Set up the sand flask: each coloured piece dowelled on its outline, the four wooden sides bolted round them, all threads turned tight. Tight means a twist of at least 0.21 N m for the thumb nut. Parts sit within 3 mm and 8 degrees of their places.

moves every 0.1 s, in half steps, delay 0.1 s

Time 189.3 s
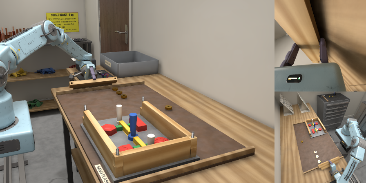C519 R441610581533558425476582552060e392537557

R500508498
R500506500
R500500500
hold
hold
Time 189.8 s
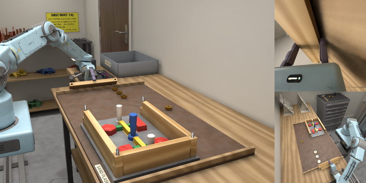C519 R441611581533558425476582552060e392538557

hold
hold
hold
hold
R500502500500500500512
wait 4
R499500504
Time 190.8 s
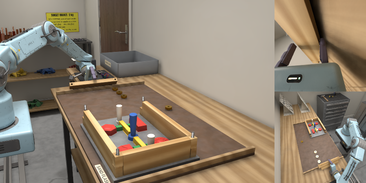C519 R441611581534558425476582552072e392538557

R496500507
R496500509
R496500509
R496500511
R493496513
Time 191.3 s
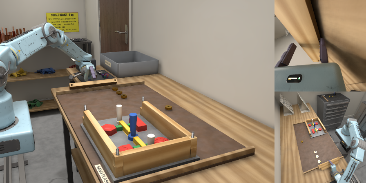C519 R440611583533558425476582552072e392540557

R491488523
R488478528504500501500
R488470518515500507500
R491462502530500514500
R496468489543500519500e541370451
